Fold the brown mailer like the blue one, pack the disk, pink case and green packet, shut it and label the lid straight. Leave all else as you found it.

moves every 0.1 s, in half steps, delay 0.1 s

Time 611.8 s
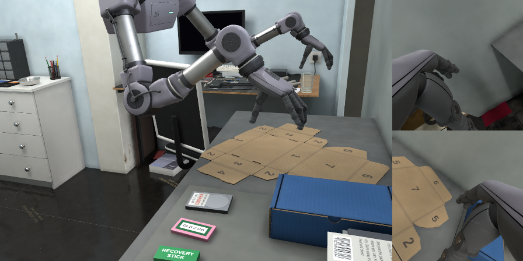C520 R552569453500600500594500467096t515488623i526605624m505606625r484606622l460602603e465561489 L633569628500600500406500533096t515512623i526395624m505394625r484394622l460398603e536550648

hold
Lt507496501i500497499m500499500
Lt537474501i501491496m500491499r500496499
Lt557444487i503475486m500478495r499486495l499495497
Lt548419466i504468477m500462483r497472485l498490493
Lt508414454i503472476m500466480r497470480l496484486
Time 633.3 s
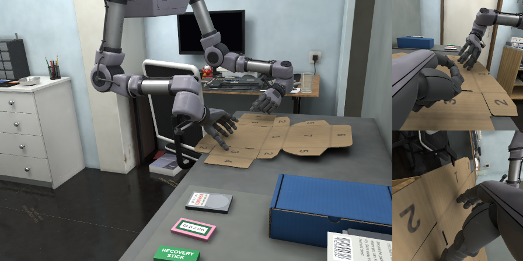C520 R526609523564577495515494599096t515487623i526607624m505606625r484606622l460602603e427554542 L557604581428566480506535594000t533422594i526390621m505460564r489462559l473464554e526554641

Ri498484504
Rt512520505i498485504
L499502504
L497502505
Rt511519504
hold
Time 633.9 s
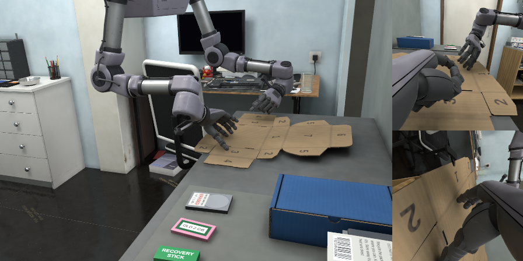C520 R526609523564577495515494599096t515488623i526607624m505606625r484606622l460602603e427554542 L557604581428566480506535594000t533422594i526390621m505460564r489462559l473464554e526554641

hold
Rt511519504
L514490498
L543472489
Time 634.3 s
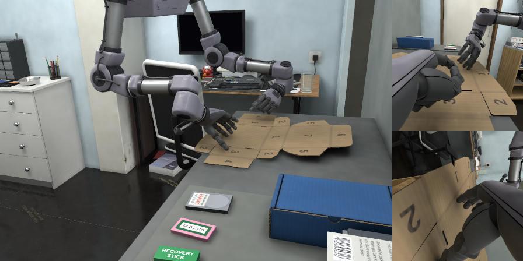C520 R526609523564577494516494599096t515488623i526607624m505606625r484606622l460602603e427554542 L559602580428566480506535594000t533422594i526390621m505460564r489462559l473464554e527553641

Rt512519504 L568464479
L577474476
L571490477
L562504482
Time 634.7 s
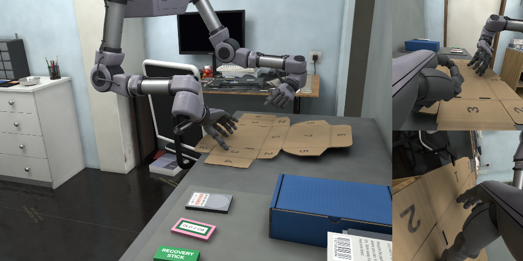C520 R526609523564577494516494599096t515488623i526607624m505606625r484606622l460602603e427554542 L573598575427566480506535594000t533422594i526390621m505460564r489462559l473464554e543546633

L556512483
Rt512518504 L548516494504492501500
L536518508509478507500
R495520507 L523522533510472511500
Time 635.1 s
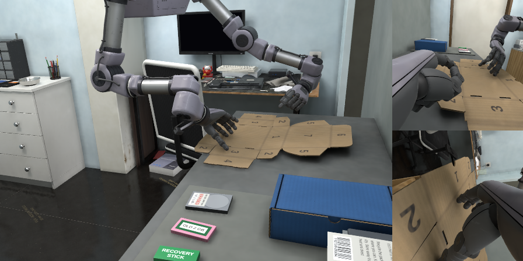C520 R526609523564577494516494599096t515488623i526607624m505606625r484606622l460602603e427554542 L584600574427565477498532595000t533422594i526390621m505460564r489462559l473464554e556535627

R495512505 L522514551510476511500
R495498505 L527502571507484507500
R495484505 L528494589503492504500
R497478507t508511502i500499500 L522488577501498494500
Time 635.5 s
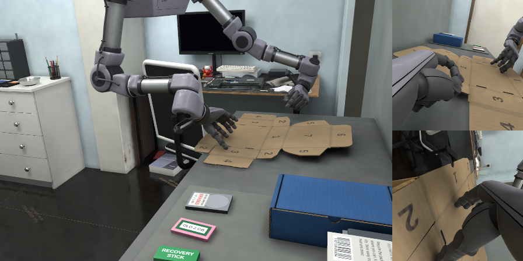C520 R526607524563577495515494599085t522500626i525593628m505606625r484606622l460602603e427554542 L589601587427562471485527595000t533422594i526390621m505460564r489462559l473464554e557537637

R500478502t503503500i501510497 L506484552503500483500
R498480498t493489498i501512497 L489484530505502479500
R498480498t490485497i501509498 L482482525506504473500
R500476502t491487497 L480474527507504465500
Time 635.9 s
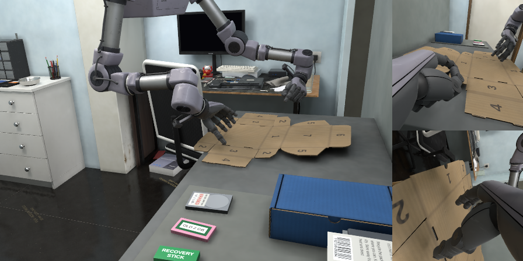C520 R525602524563578495515493599096t520494625i526605625m505606625r484606622l460602603e426554541 L590598596438574474490526596000t533422594i526390621m505460564r489462559l473464554e546544650

R500472502i500501500 L470468529507504456500
R498470500 L464466530509504454500
R500474500 L470468525508504460500
L485482510503502479500
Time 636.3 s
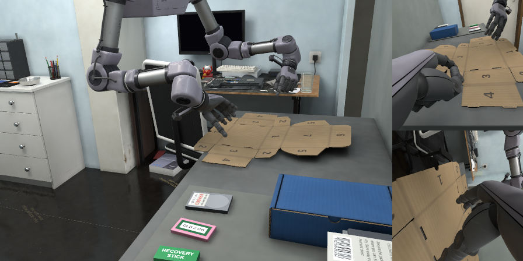C520 R525596524563578495515493599096t515488623i526605624m505606625r484606622l460602603e425553541 L584592603463591481500521598000t533422594i526390621m505460564r489462559l473464554e530549666

R502498500
hold
hold
hold
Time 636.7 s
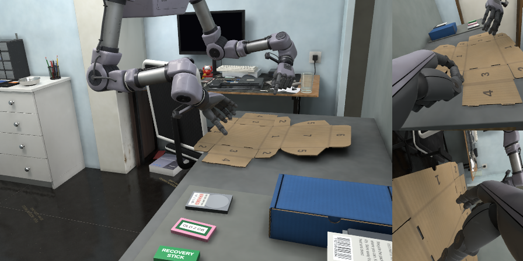C520 R526596524563577495515493599096t515488623i526605624m505606625r484606622l460602603e425554541 L584591603466592481501521598000t533422594i526390621m505460564r489462559l473464554e529549667

hold
L502500498
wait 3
B499498502
B493489508
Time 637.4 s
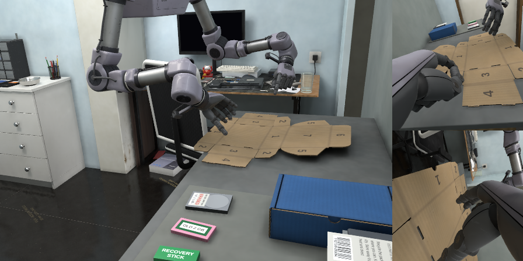C520 R526596524563577495515493599096t515488623i526605624m505606625r484606622l460602603e424554540 L584591603466592481501521598000t533422594i526390621m505460564r489462559l473464554e529549666

B485476516
B478464525
B473456531
B471452534
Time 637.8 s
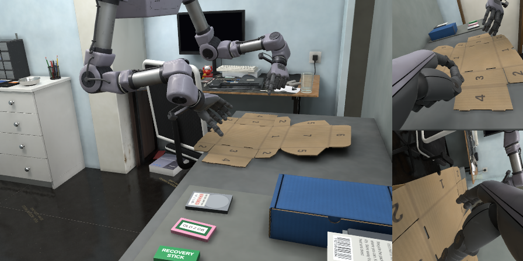C520 R519596521563578499510493599096t515488623i526605624m505606625r484606622l460602603e415554530 L573591603467592479496521598000t533422594i526390621m505460564r489462559l473464554e511549662

R498500498 B472454532
B478463526
B484474518
B493488508
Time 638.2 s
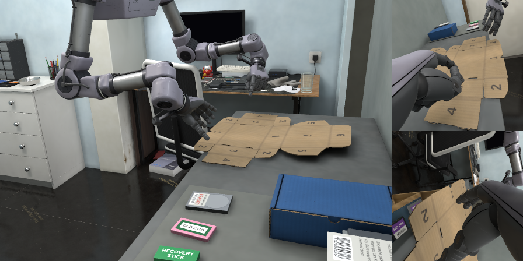C520 R507596514563578504501493600096t515488623i526605624m505606625r484606622l460602603e404553515 L553591600469592476487521597000t533422594i526390621m505460564r489462559l473464554e489549655

hold
hold
hold
hold
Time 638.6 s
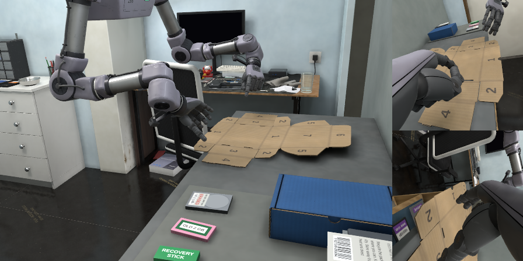C520 R507596513563577505500493600096t515488623i526605624m505606625r484606622l460602603e404553515 L552591600469592476487521597000t533422594i526390621m505460564r489462559l473464554e489549655

hold
hold
Rt502501501i500502499
Rt527518503i501510495m500506500r500502499
Rt554548492i502520489m500517497r499511496l499503498
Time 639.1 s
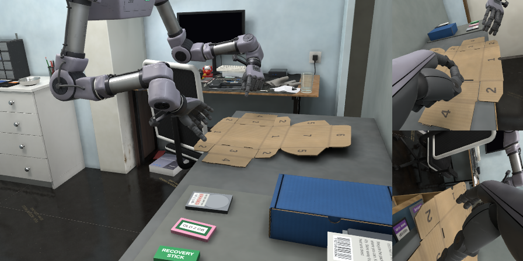C520 R506596513563577505500493600096t524493625i526609623m505608625r484607621l460602603e404553515 L552591600469592476487521597000t533422594i526390621m505460564r489462559l473464554e489549655

Rt555575472i504531478m500530490r498525488l498508494
Rt522586456i503527478m500536481r497525486l497515488
Rt489567461m500522487r498519487l496517485
Rm500511491r499510492l497511489
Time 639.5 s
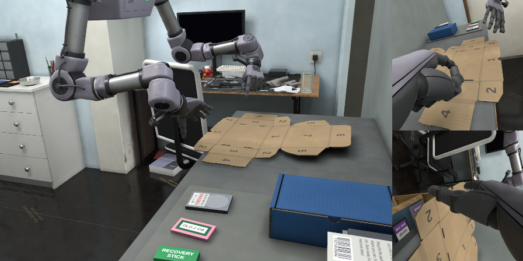C520 R506596513563577505500493600041t574588583i530642599m505647609r481635607l457615593e404553515 L552591600469592476487521597000t533422594i526390621m505460564r489462559l473464554e489549655

Rt487512494i500501499m500504496r499506495
Rt494499504i499494506m500485510r500497502l500501499
Rt492491512i498483515m500431518r504458518l503485510
Rt484485516i497477518m500397484r508410501l512444512
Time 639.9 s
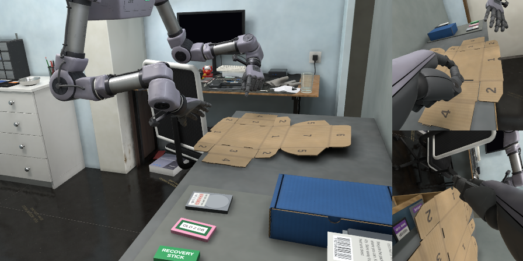C520 R506596513563577505500493600006t556594585i529631609m505599626r483610619l459607599e404553515 L552591600469592476487521597000t533422594i526390621m505460564r489462559l473464554e489549655

Rt476483512i497476515m500418449r507410460l516421482
Rt481490506m500465444r503449440l511441454
Rt489495500i499493504m500495471r500488458
Rt497496501i500497502
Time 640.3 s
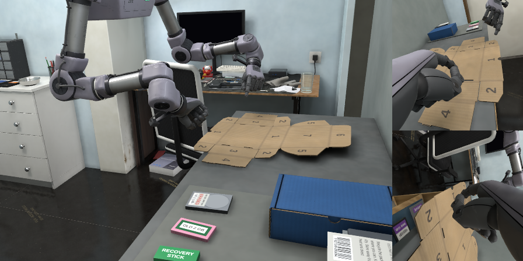C520 R506596513563577505500493600000t534581594i527612620m505540567r489537563l474535562e404553515 L552591600469592476487521597000t533422594i526390621m505460564r489462559l473464554e489549655

Rt499497501m500501497r500500495l500500494
R495504505501504496500l500501496 L501500484501504494500
R484514517502512489500t499499500m500500499 L505502442503512479500
R474524526503520483500 L505502404505520469500
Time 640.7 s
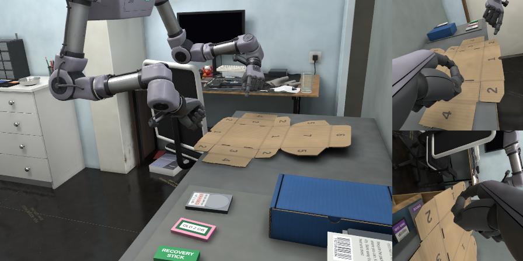C520 R505597515566575503504492600000t533578595i526610621m505541564r489537559l473536555e400553517 L553591595474594478492521597000t533422594i526390621m505460564r489462559l473464554e489551649

R470528529505524479500 L505502390507522465500
R472528531505524479500 L507500392506522463500
R471528533505524479500 L507498390506524461500
R472528531505524479500 L507510402505522465500
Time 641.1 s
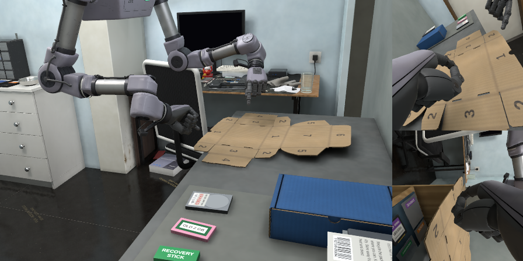C520 R500603521576565493520487597000t533578594i526610621m505540564r489537558l473536555e389548528 L555592572497599484513516598000t533422594i526390621m505460564r489462559l473464554e486554620

R473530533505524479500 L502538423504520473500
R475532534505522479500 L500566449503518479500
R481538531503518483500 L499582470501514484500
R492546526502512489500 L499578482500510488500
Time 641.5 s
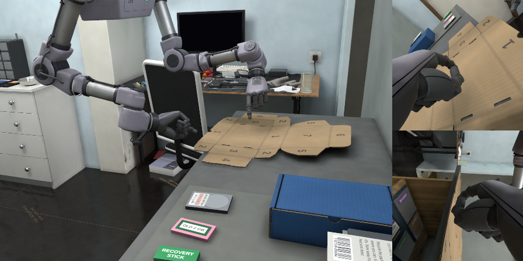C520 R495610527582554481533480592000t533578594i526610621m505540564r489537558l473536555e383543535 L556604560511598485529511595000t533422594i526390621m505460564r489462559l473464554e484553607

R505552519 L499554492
R510548513 L502536498
R507526507 L502526500
R502508502500500500500 L498522500
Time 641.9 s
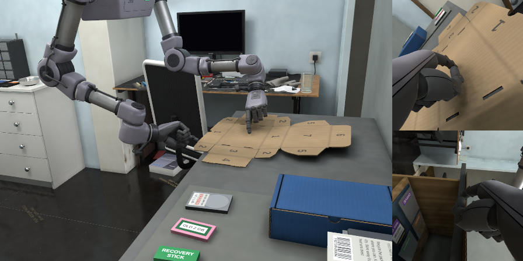C520 R496618530583552480535479591000t533578594i526610621m505540564r489537558l473536555e388546536 L557612558513598484531511594000t533422594i527387620m505460564r489462559l473464554e485552607

L496520501i500504502
R498500498 Li500505502
hold
L494514501i499507503
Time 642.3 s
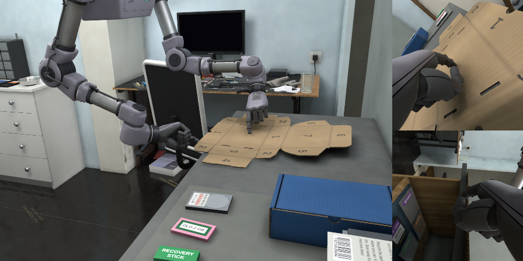C520 R496618531583552480535479591000t533578594i526610621m505540564r489537558l473536555e388546536 L557613558513598482531513594000t533422594i527384619m505460564r489462559l473464554e486552608

hold
Li499510504
R496500499 Li499509504
hold
Li499510504
R498500498 Li499511504
Li499512505
R500500498 Li499513505
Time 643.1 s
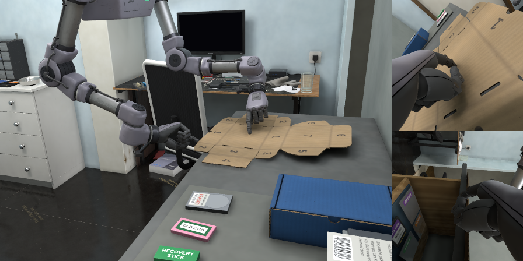C520 R496618530583552480535479591000t533578594i526610621m505540564r489537558l473536555e388546536 L557613558513598482531514594000t533422594i527385619m505460564r489462559l473464554e486552608

R515500492 Li499514505
R534502484
R544496481 Li498515505
R538490484 Li498515505
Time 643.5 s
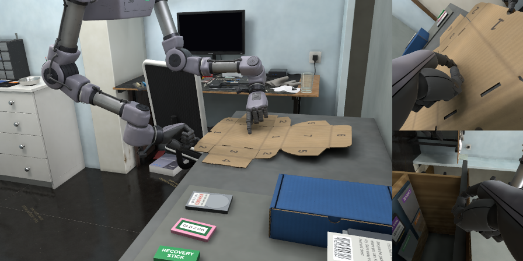C520 R502618528583552480535479591000t533578594i526610621m505540564r489537558l473536555e392548534 L557613558512597481531514594000t533422594i527386620m505460564r489462559l473464554e486552608

R524474488500500502500 Li498516505
R513456494501500504500 Li498517505
R512448496503498508500 Li498518505
R519446493506498509500 Li498518505
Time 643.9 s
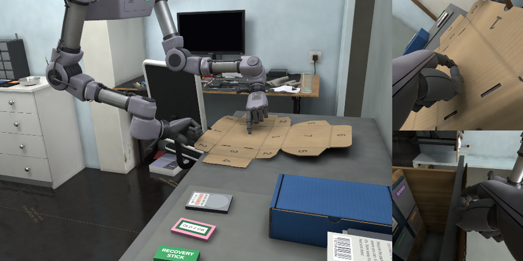C520 R506611526582555481534480592000t533578594i526610621m505540564r489537558l473536555e393548537 L557613558512597481531514594000t533422594i527387620m505460564r489462559l473464554e486552608

R528450487506498513500 Li498518505
R536456484509498517500 Li498518505
R546464481509498519500 Li498519505
R553474479509498517500
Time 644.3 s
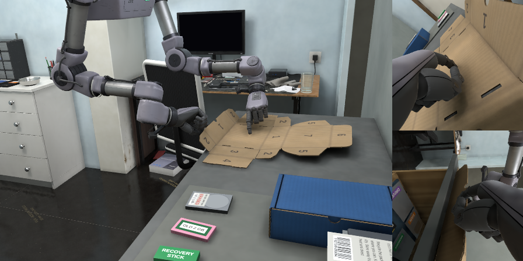C520 R512603523575565486534480592000t533578594i526610621m505540564r489537558l473536555e399551538 L557613557512597481530514594000t533422594i527388620m505460564r489462559l473464554e486552608

R557486477509498517500 Li498519505
R557500477509498519500 Li498519505
R553514479507498519500
R552524482507498519500 Li498520505
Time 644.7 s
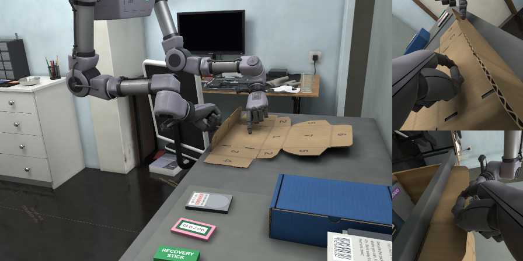C520 R523602519566575493534479592000t533578594i527612621m505540564r489537558l473536555e413555532 L557612557512597481530514594000t533422594i527389621m505460564r489462559l473464554e486552608

R540528486506500513500i500498501
R525526490503502508500 Li498520506
R513518494i500497501
R510514498 Li498520505
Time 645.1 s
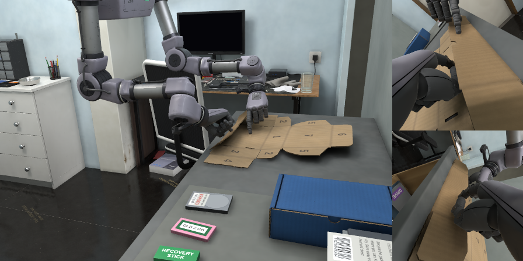C520 R528606516561579497533477591000t533578594i527615619m505540564r489537558l473536555e421557527 L557612557512597481530515594000t533422594i526390622m505460564r489462559l473464554e486552608

Ri499493502
Li498519504
Ri499494502
Ri499493503
hold
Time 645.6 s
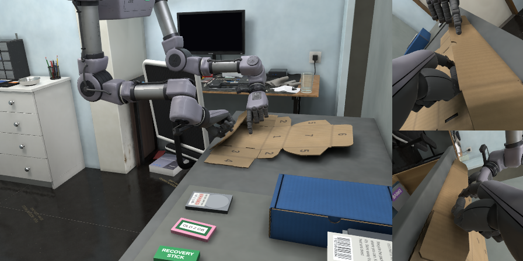C520 R528607516561579498533477591000t533578594i527615619m505540564r489537558l473536555e421557526 L557612557512597481530515594000t533422594i526391622m505460564r489462559l473464554e486552608

Ri499492504
Li498518504
Ri499491504
Ri499490504
Ri499489505
Li498517505
Ri499487505
Ri499486505
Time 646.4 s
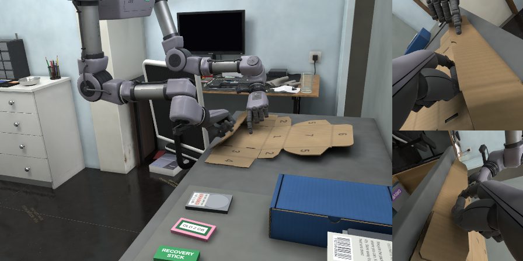C520 R528606517561579498533476591000t533578594i527613620m505540564r489537558l473536555e421557526 L557612557513597481530515594000t533422594i526390622m505460564r489462559l473464554e486552608

Ri499486505
Ri498485505 Li498517504
Li498516504
hold
Ri498485505 Li498517504
R504510497i498484505
R485494506491506495500
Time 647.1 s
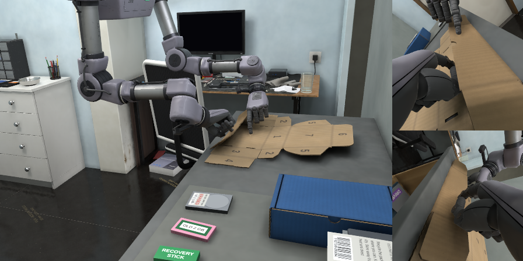C520 R528606517562579498533476591000t533578594i527612621m505540564r489537558l473536555e421557526 L557612557513597481530515594000t533422594i526390621m505460564r489462559l473464554e486552608

R460474516488508486500
R433472523487512484500i499487504
R419480525492514487500i499494501
R409486514502520500500i500499500
